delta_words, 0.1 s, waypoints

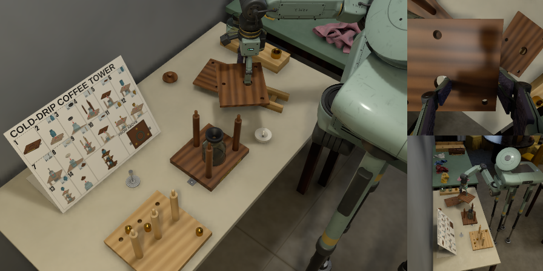R 137 934 1010, 0 100 1, -7 -1 100, 75. Base. Camera 1156, 0 78 62, 100 0 0

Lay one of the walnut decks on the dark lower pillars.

R left 37 up 15 near 91 cw 28 close 12 B500500500
